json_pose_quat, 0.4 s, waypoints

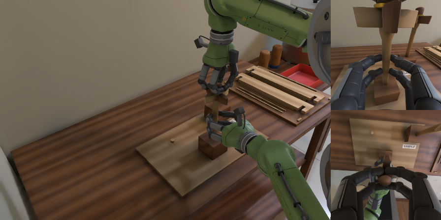R 464 138 1033, 0 0 -100, 29 -96 0, 1, tips 19 -11 130, 18 6 130, -18 7 131, -18 -8 130. L 459 140 926, 98 0 -21, 0 -100 0, 12, tips 18 14 146, 18 -14 146, -18 -14 146, -18 14 146. Base. Camera -97 543 1466, 74 -31 -59, -42 -91 -5
{"right": {"position": [0.464, 0.138, 1.033], "rotation": [0.000, -0.989, -0.147, 0.002], "gripper": 0.001, "thumb": [0.019, -0.011, 0.130], "index": [0.018, 0.006, 0.130], "middle": [-0.018, 0.007, 0.131], "ring": [-0.018, -0.008, 0.130]}, "left": {"position": [0.459, 0.140, 0.926], "rotation": [0.000, 0.779, -0.002, 0.627], "gripper": 0.012, "thumb": [0.018, 0.014, 0.146], "index": [0.018, -0.014, 0.146], "middle": [-0.018, -0.014, 0.146], "ring": [-0.018, 0.014, 0.146]}, "base": [0.000, 0.000, 0.000]}

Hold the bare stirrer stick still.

{"right": {"position": [0.465, 0.139, 1.033], "rotation": [0.000, -0.883, -0.469, 0.000], "gripper": 0.024, "thumb": [0.019, -0.020, 0.130], "index": [0.018, 0.020, 0.130], "middle": [-0.018, 0.020, 0.130], "ring": [-0.018, -0.021, 0.130]}, "left": {"position": [0.458, 0.141, 0.926], "rotation": [0.000, 0.778, -0.002, 0.628], "gripper": 0.000, "thumb": [0.018, 0.005, 0.143], "index": [0.018, -0.002, 0.140], "middle": [-0.018, -0.001, 0.141], "ring": [-0.018, 0.003, 0.142]}, "base": [0.000, -0.001, 0.000]}
